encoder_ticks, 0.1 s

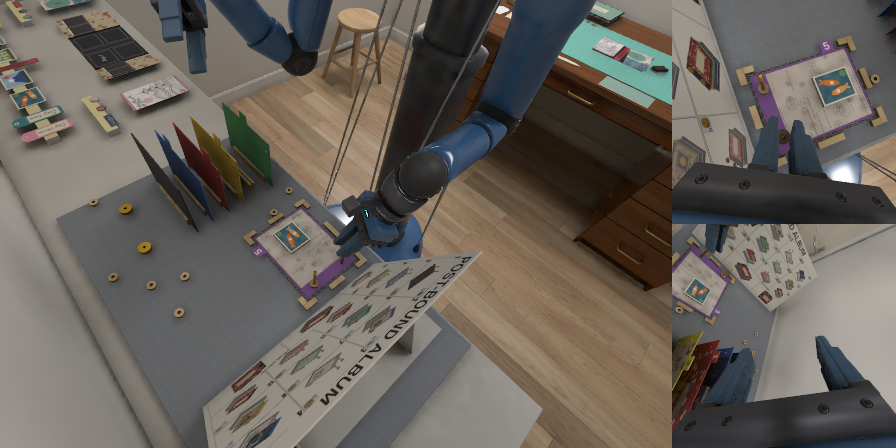R joints 23 6 139 68 -107 64, 450 -158 363, 47 77 -44, 39 28 88, 75. L joints 5 -25 130 17 -80 146, 373 178 92, 44 -25 -86, -49 -87 0, 17. Torso joints 717. Base. Camera 651 390 670, -43 -37 -82, -74 67 8
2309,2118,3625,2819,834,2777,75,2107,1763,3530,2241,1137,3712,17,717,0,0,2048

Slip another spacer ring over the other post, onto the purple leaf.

2309,2118,3625,2819,834,2777,75,2107,1762,3520,2241,1148,3709,8,717,0,0,2048
